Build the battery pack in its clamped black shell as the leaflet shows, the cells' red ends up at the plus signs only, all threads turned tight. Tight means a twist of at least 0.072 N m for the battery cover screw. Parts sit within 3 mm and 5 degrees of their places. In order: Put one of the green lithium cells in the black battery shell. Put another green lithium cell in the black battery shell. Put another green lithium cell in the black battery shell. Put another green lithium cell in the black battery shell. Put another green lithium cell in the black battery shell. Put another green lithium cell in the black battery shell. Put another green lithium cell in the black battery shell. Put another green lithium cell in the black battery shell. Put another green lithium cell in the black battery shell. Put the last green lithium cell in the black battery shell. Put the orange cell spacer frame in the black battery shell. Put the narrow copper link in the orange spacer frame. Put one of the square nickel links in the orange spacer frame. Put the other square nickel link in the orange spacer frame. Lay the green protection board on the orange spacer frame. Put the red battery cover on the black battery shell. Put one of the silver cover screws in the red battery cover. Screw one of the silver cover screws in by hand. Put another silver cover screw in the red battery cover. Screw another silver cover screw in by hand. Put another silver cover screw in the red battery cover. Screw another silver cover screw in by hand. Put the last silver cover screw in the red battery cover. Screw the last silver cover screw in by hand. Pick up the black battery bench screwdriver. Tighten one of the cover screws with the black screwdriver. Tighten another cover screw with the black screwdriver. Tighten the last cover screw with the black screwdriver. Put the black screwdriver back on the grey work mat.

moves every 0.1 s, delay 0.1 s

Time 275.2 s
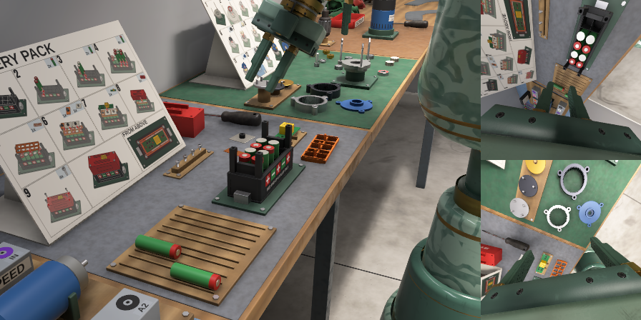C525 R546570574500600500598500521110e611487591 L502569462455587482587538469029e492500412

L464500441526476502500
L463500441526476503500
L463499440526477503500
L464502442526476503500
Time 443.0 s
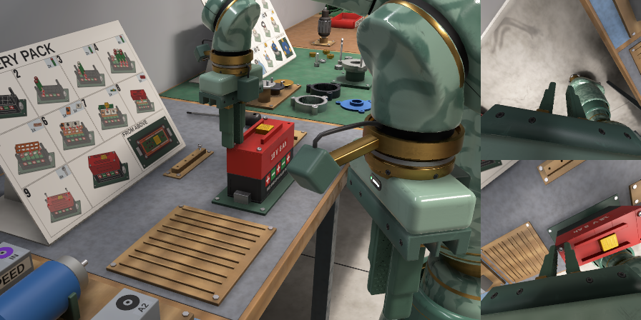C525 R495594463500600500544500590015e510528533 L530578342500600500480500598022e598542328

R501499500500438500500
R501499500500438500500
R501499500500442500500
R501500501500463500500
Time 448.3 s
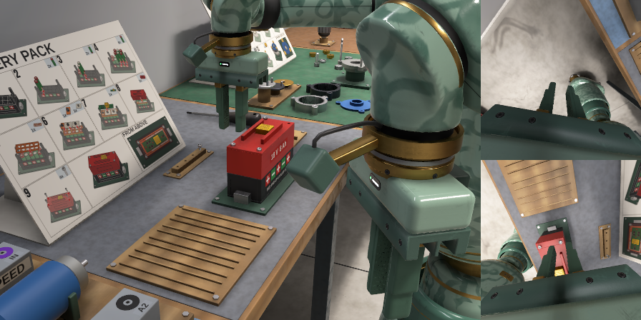C525 R495582463500600500405500532020e508541532 L530578341500600500480500598022e598542328

R492459521500447500500e506464516
R486474536500445500500
R481486549500445500500
R478495557500445500500
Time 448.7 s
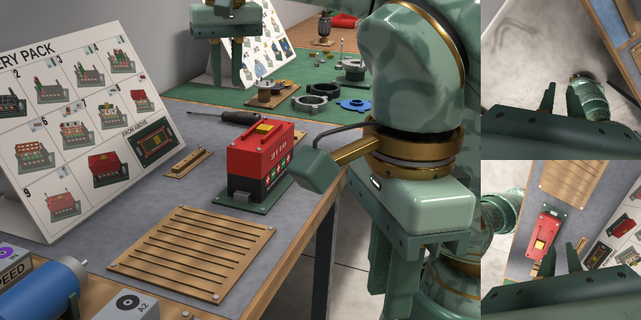C525 R491567473500600500409500458020e511528544 L530578341500600500480500598022e598542328

R477499560500445500500
R477501560500444500500
R480508553500444500500
R484519542500444501500
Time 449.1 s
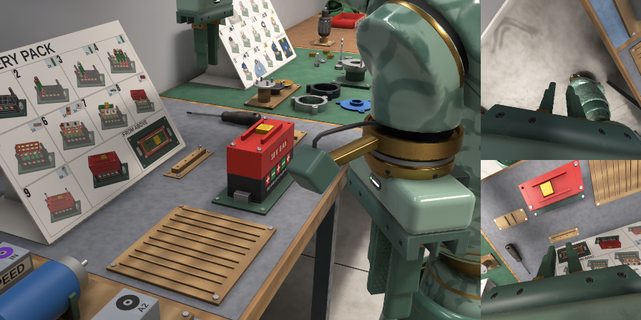C525 R481567498500600499467500406020e519525561 L530578342500600500480500598022e598542328

R489534528500444501500
R494549515501445501500
R498557506501447501500
R500558501500449500500
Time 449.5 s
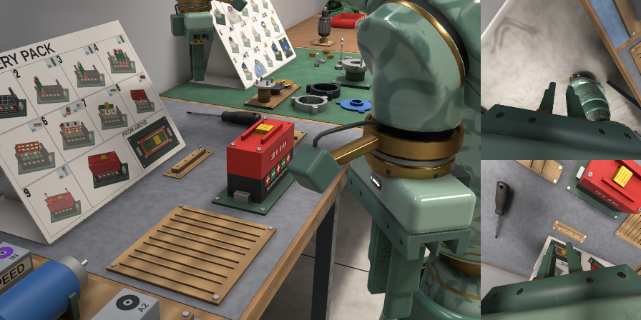C525 R477580508500600500536500407020e520530566 L530578342500600500480500598022e598542328

R501551500500456500500
R501541500500464500500
R501530500500475501500
R500522500500487501500
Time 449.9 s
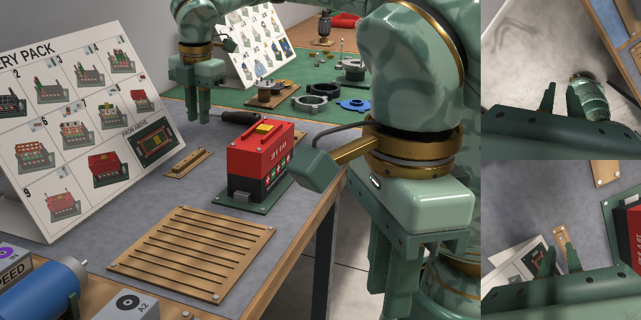C525 R477604508500600500587500451020e519540567 L530578342500600500480500598022e598542328

R500513500499495500500
hold
hold
hold
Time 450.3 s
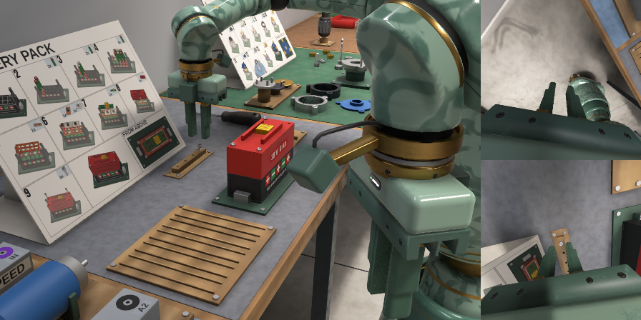C525 R477609508500600499591499458020e519542567 L530578342500600500480500598022e598542328

hold
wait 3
R501505500
R501511500501500500500
R501513500
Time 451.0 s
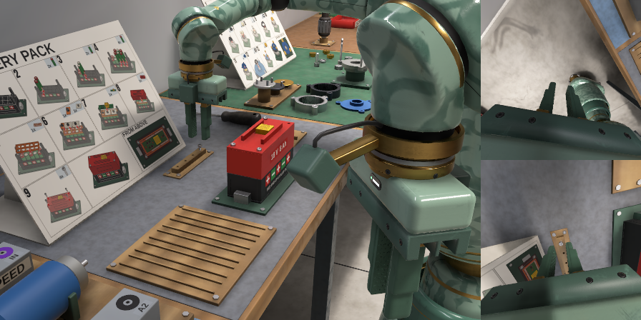C525 R477610508500600499591499458020e519542567 L530578342500600500480500598022e598542328

R501511500
R501507500
hold
R500501500
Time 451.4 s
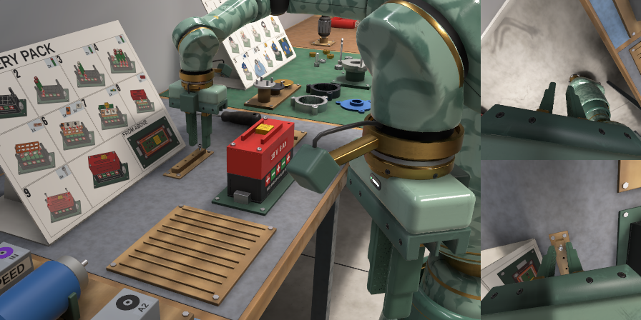C525 R477614508500600500591500458020e518545566 L530578342500600500480500598022e598542328

R500500500500500501480
hold
R501499501500500500500
hold
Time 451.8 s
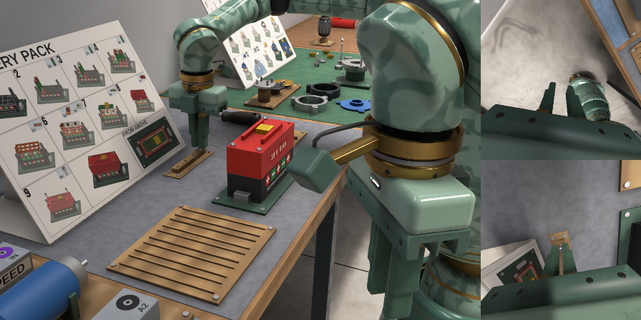C525 R477614508500600500591500458008e518545566 L530578342500600500480500598022e598542328

hold
hold
R500489500
R501476500500499500500
R504463498500491500500
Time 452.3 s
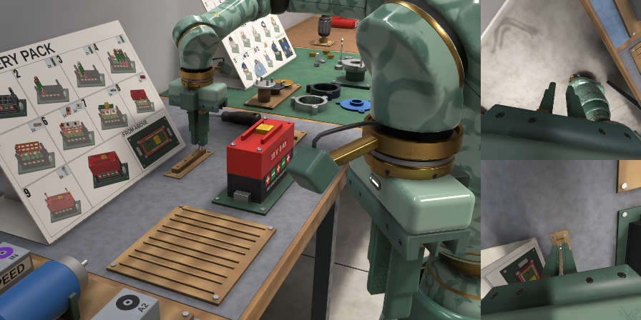C525 R477610508500600500591500459008e518542567 L530578342500600500480500598022e598542328

R507457497500481500500
R511457495500467500500
R516462493500455499500
R521467491500447499500
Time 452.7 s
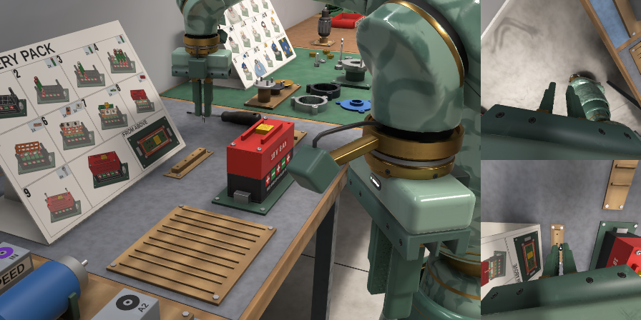C525 R480594507499600500600501493008e520534567 L530578342500600500480500598022e598542328

R524471489500445500500
R528479488500444500500
R533487486500444499500
R537494484500444499500
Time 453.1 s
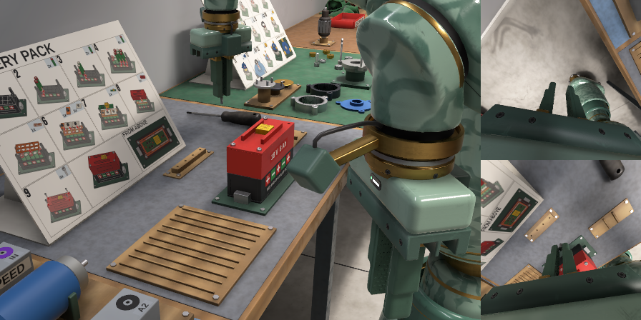C525 R493584501500600500567500574008e523524568 L530578342500600500480500598022e598542328

R539498483500444500500
R540499482500444500500
R539499483500444499500
R538500484500447499500
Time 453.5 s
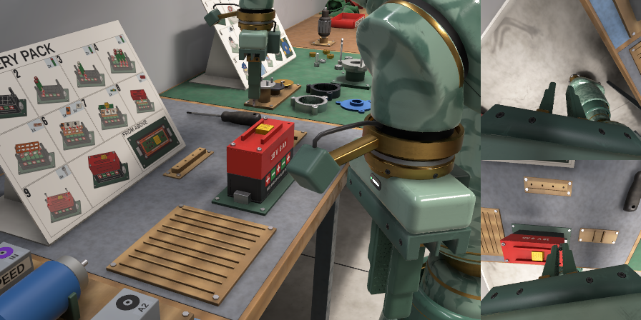C525 R509583494500600500492500600008e523521565 L530578342500600500480500598022e598542328

R535501485500451500500
R527503488500459500500
R518505492500468499500
R509509496500480499500
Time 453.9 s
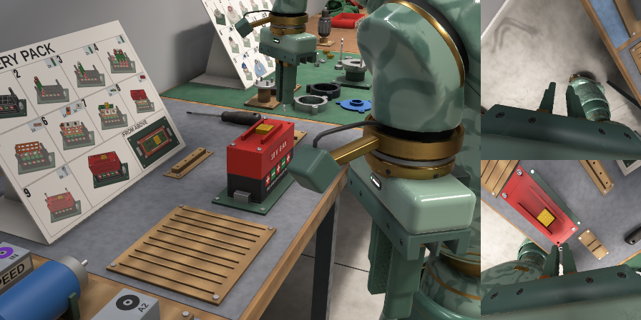C525 R520584490499600500440499580008e521519562 L530578341500600500480500598022e598542328

R503510499500489500500
R500507500
R500502501500499500500
hold
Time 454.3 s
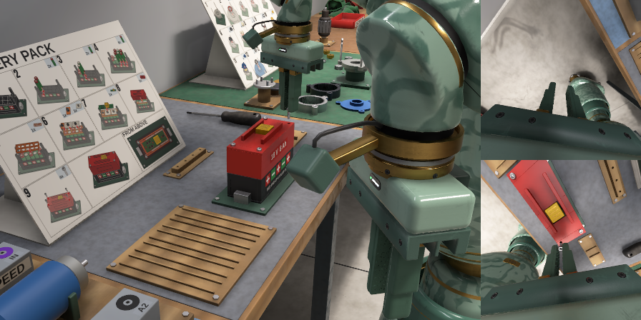C525 R522587489500600500429500571008e520520561 L530578342500600500480500598022e598542328

hold
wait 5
R501502500
R501505500
R501505500
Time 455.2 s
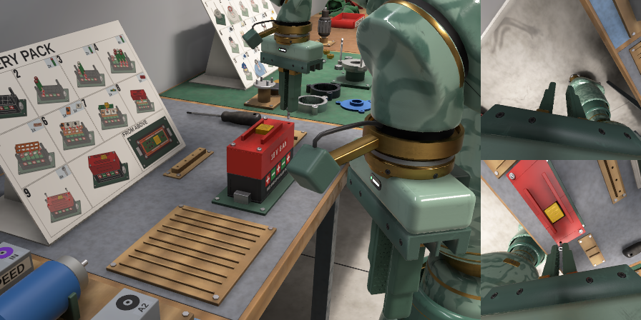C525 R522588489500600500429500571008e520521561 L530578342500600500480500598022e598542328

R501504500
R501503500
R501503500
R500504500
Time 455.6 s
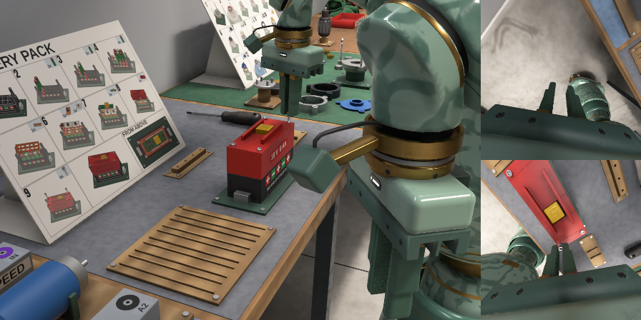C525 R522590489500600500429500571008e519521560 L530578342500600500480500598022e598542328

R500504500
hold
hold
hold
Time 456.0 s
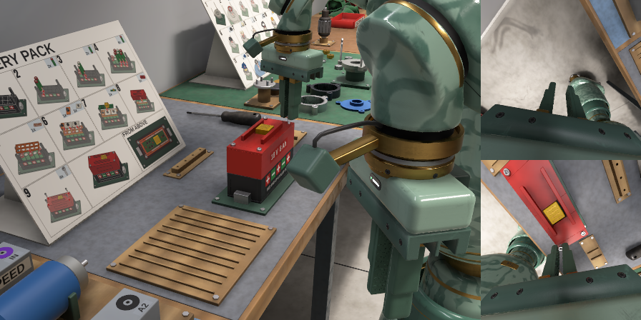C525 R522591489500600500429500571008e519522560 L530578342500600500480500598022e598542328

R501501501
R501503501
R500505500
R500506500500504500500
R500504500500525500500
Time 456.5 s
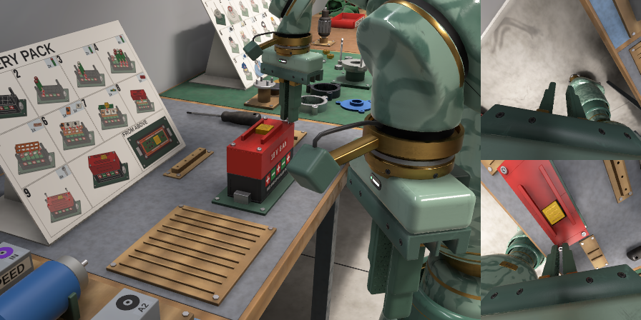C525 R522593489500600500430500571008e519523560 L530578342500600500480500598022e598542328

R501501500499547500500
R501500500500559500500
R501500500500562500500
R501500500500562500500
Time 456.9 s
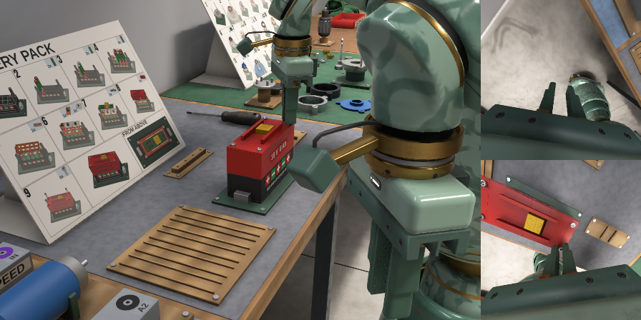C525 R522593489500600500501500600008e518527561 L530578342500600500480500598022e598542328

R501500500499562500500
R501500500499562500500
R501500500500561500500
R501500500500561500500
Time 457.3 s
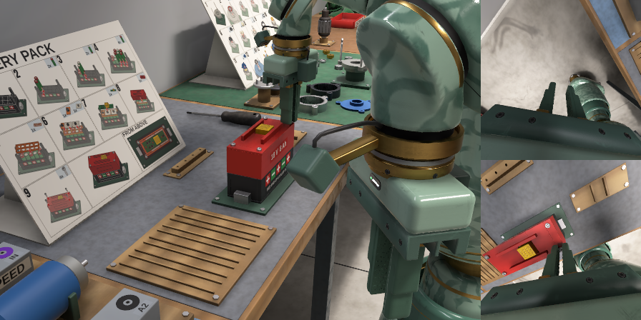C525 R522593489500600500578500562008e517532561 L530578342500600500480500598022e598542328

R501500500500562500500
R501500500500562500500
R501500500500562500500
R501500500499562500500
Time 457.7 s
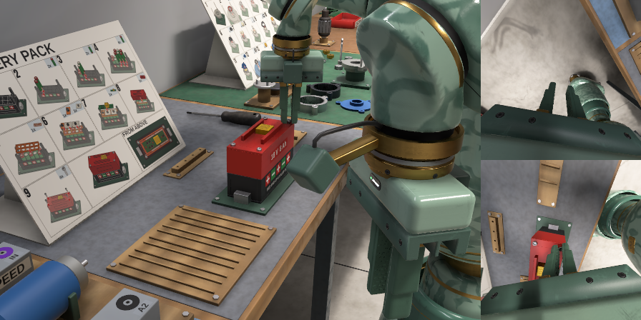C525 R522593489500600501597500478008e516537561 L530578342500600500480500598022e598542328

R501500500499562500500
R501500500500562500500
R501500500500561500500
R501500500500561500500
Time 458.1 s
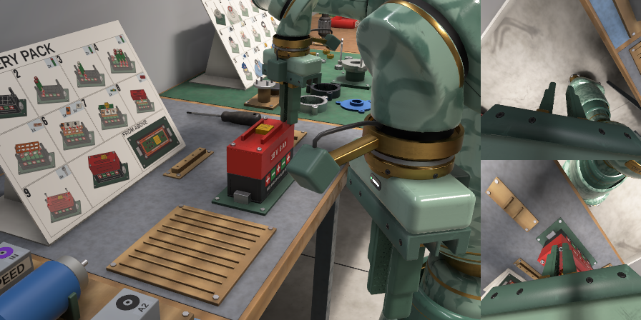C525 R522593489500600500543500410008e516543561 L530578341500600500480500598022e598542328

R501500500500562500500
R501500500500562500500
R501500500500562500500
R501500500500562500500
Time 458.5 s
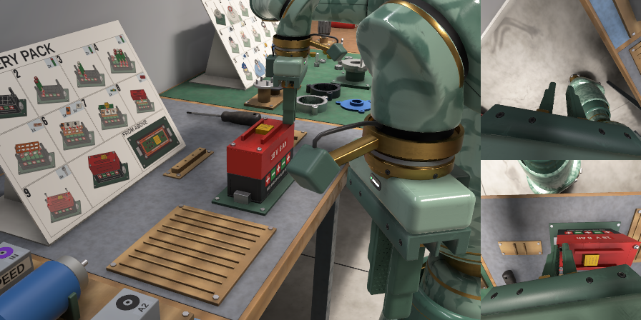C525 R522593489499600500467500406008e515548561 L530578341500600500480500598022e598542328

R501500500500562499500
R501500500500561500500e500522496
R501500500500561500500
R501500500500562500500
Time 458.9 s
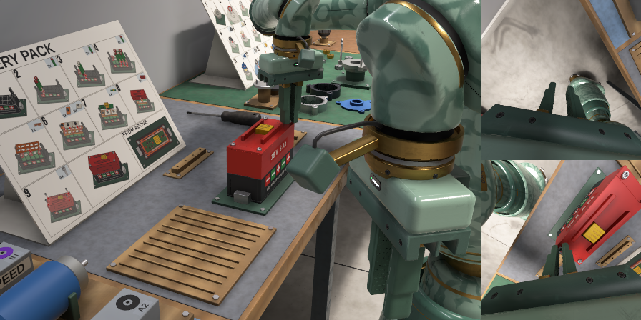C525 R521593489499600501403500478008e515557559 L530578341500600500480500598022e598542328

R501500500500558500510
R501500500500537500507
hold
R500500500499502500500
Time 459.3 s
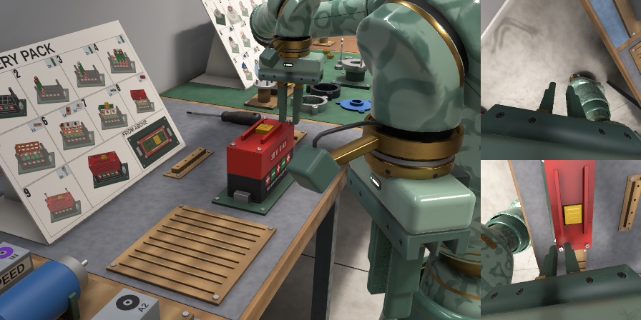C525 R522593489500600501406500533015e515562557 L530578342500600500480500598022e598542328

R500500500499496500500
R500500500500475500500
R500499500500452500500
R500499500500440500500
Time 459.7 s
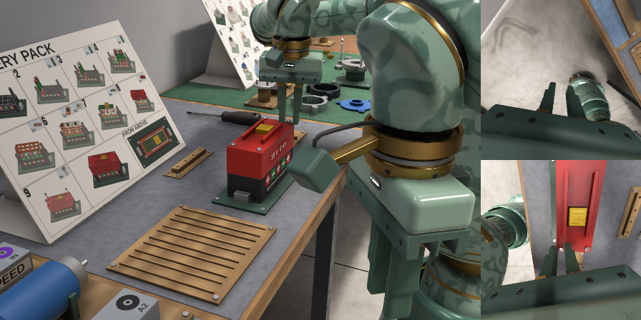C525 R521593489500600500400500499015e515559558 L530578342500600500480500598022e598542328

R500500500500438500500
R500500500500438500500
R500500500500439500500
R501500500500439500500
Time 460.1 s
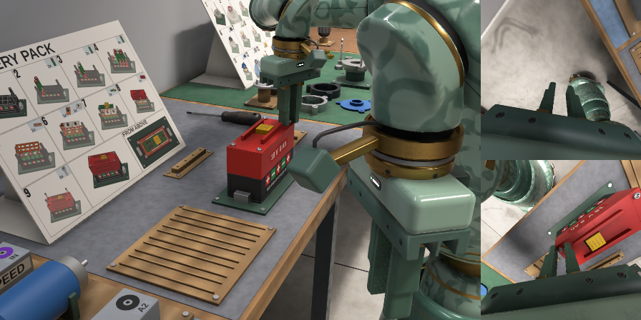C525 R521594489500600500431500428015e515553560 L530578342500600500480500598022e598542328

R501499500500438500500
R500499501500438500500e501487503
R500499500500439500500
R501500500500439499500
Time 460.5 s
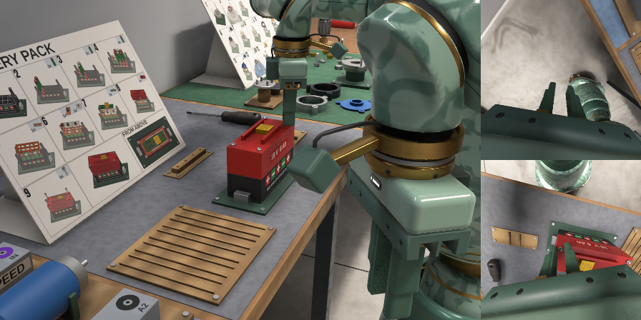C525 R521594489500600500513500401015e515546561 L530578341500600500480500598022e598542328

R500499500500438499500
R500499500499438500500
R500499500499438500500
R501500501500438500500
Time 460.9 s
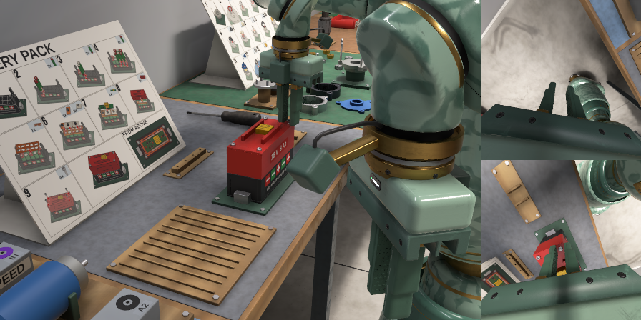C525 R521594489500600500591500458015e516538561 L530578342500600500480500598022e598542328

R500500500500439500500
R500499500500439500500
R500499500500438500500
R501500500500438500500
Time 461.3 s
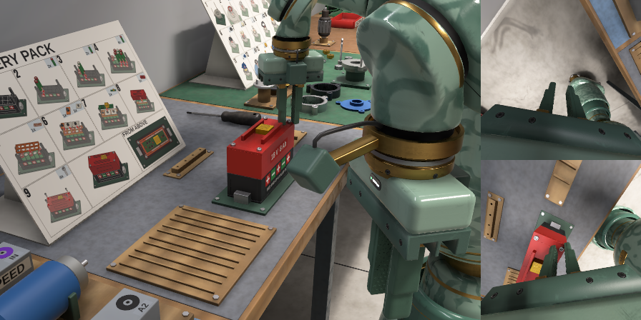C525 R521594489500600500590500544015e517532561 L530578342500600500480500598022e598542328

R501500500500438500500
R500499500500438500500
R500499500500438500500
R500499500500439500500
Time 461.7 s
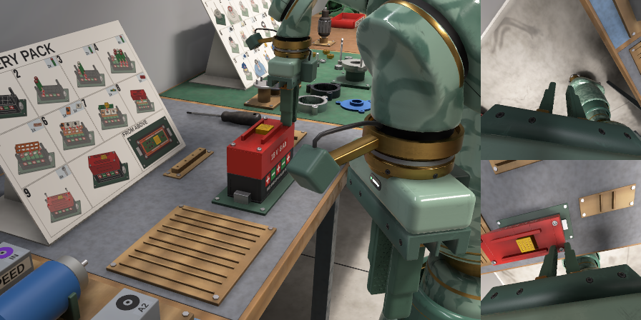C525 R521594489500600500532500595015e517529561 L530578342500600500480500598022e598542328

R501499500500439500500
R501499501500438500500
R501500501500442500500
R500500500500463500500
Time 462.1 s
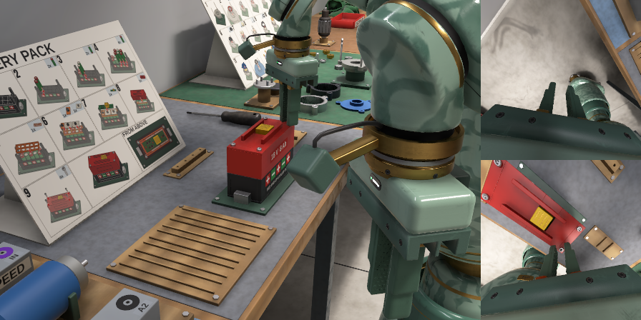C525 R522594489500600500438500579015e519524560 L530578342500600500480500598022e598542328

R500499500501486500500
R500499500
R501500500500500500500
R501500500500500500485
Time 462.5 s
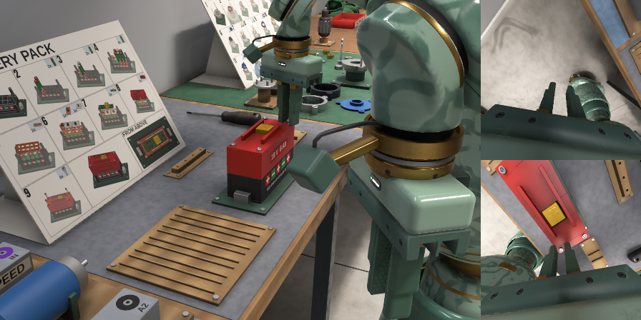C525 R522594489500600500429500570015e519523560 L530578341500600500480500598022e598542328

hold
hold
hold
R500499500500504500500
R500499500499525500500
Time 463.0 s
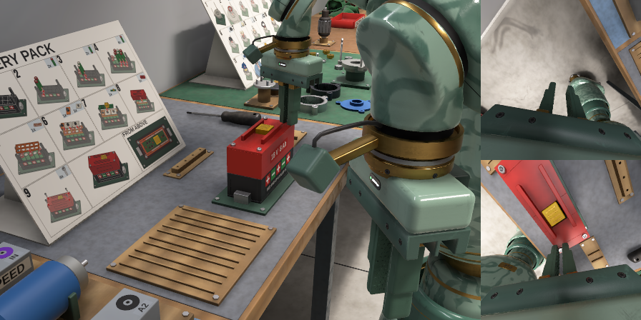C525 R522594489500600500429500571008e519523560 L530578342500600500480500598022e598542328

R500499500499548500500
R500499500500560500500
R501499500500562500500
R501500500500562500500
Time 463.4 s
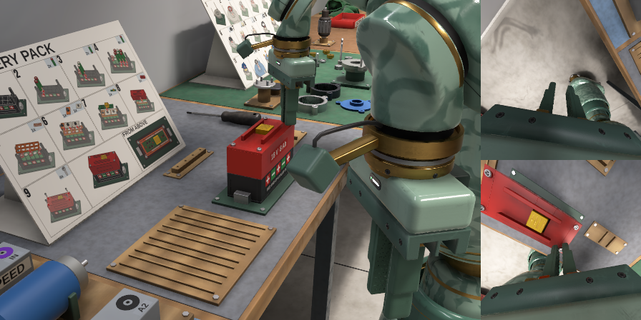C525 R521594489500600500490500599008e518527561 L530578342500600500480500598022e598542328

R501500499499561500500
R501500499499561500500
R501499499500562500500
R501499499500562500500
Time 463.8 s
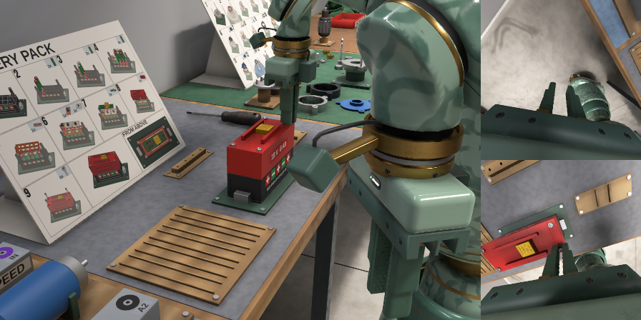C525 R522594489500600500562500578008e517530561 L530578342500600500480500598022e598542328

R500499499499561500500
R500499499499561500500
R500499499500562501500
R500499499500562501500
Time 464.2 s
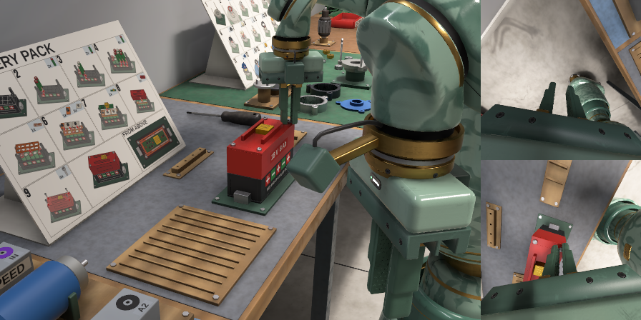C525 R522594489500600500600500500008e516535562 L530578342500600500480500598022e598542328

R500499498500562501500
R499499499499562500500
R499499499499562500500
R499499499500562501500
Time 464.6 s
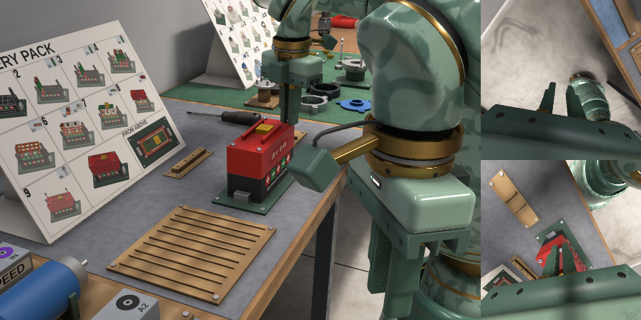C525 R522594489501600500553500415008e516542562 L530578342500600500480500598022e598542328

R499499499500562501500
R499499499500561501500e498519497
R499499499500561500500
R499499500500562500500
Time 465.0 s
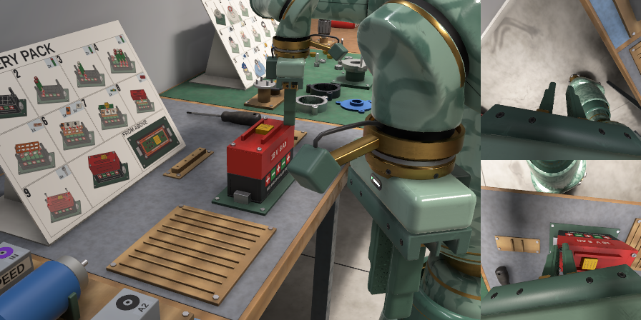C525 R522594489500600500467500405008e515550560 L530578341500600500480500598022e598543328

R499499500500562501500
R499499500500562501500
R499499500500562500500
R500499500500562500500
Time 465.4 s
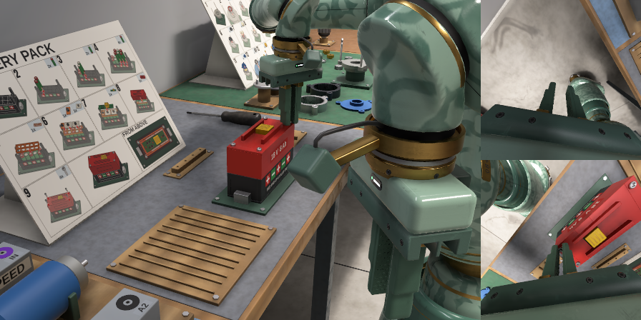C525 R522594489500600500406500467008e515557559 L530578341500600500480500598022e598543328

R500499500500558500510
R500499500500537500507
R501500500500514500500
R501500500
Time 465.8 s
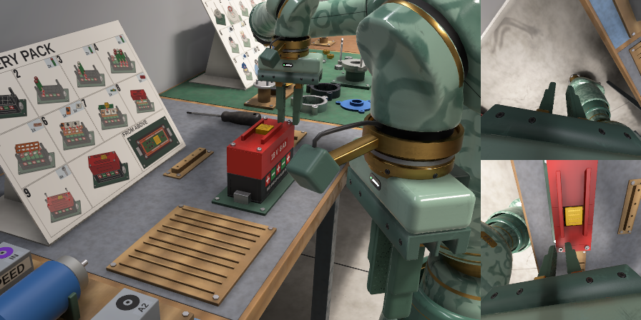C525 R521593489500600500405500532015e515561558 L530578342500600500480500598022e598543328

R500500500500495500500
R500499500500475500500
R500500501500453500500
R501499501500441500500
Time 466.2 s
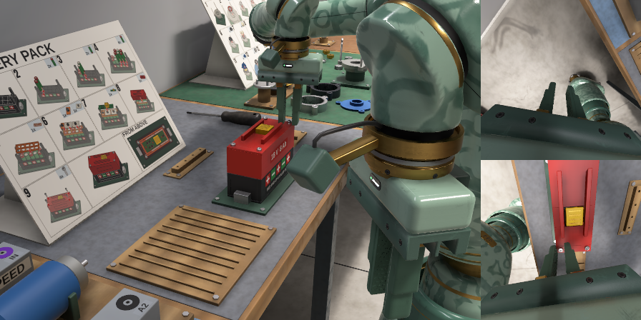C525 R521594489500600500402500519015e515560558 L530578342500600500480500598022e598543328

R501499500500438500500e500484504
R501499500500438500500
R500500500500438500500
R500500500500438500500
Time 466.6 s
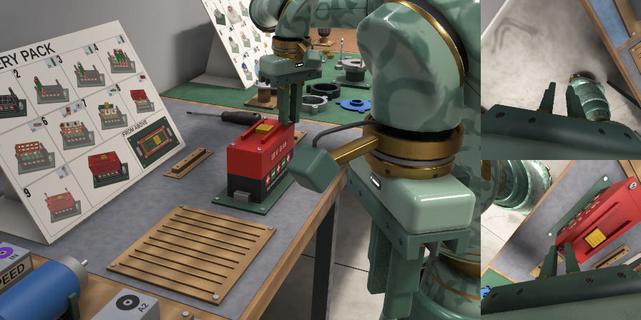C525 R522594489500600500430500428015e515551560 L530578342500600500480500598022e598542328

R500499500499439500500
R501499500499439500500
R501499500500438500500
R500500501500438500500
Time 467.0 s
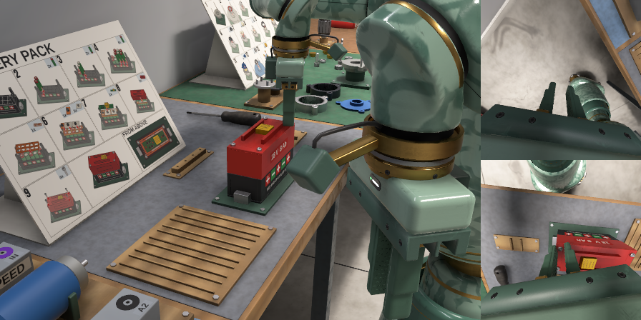C525 R522594489500600500512500401015e515544561 L530578342500600500480500598022e598542328

R500500500500438500500
R501499500500439500500
R501499500500439500500
R500499500500438500500
